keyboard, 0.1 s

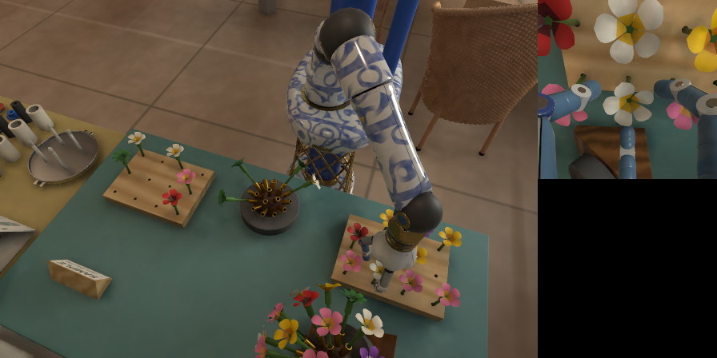R 246 752 294, 0 100 -1, 67 0 -75, 61, tips 0 -38 146, 33 19 147, -34 19 147. Base. Camera 867, -1 81 59, 100 1 0

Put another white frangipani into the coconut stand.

> f6 w1 x20 thumb 0 4 0 index -3 -2 0 middle 3 -2 0
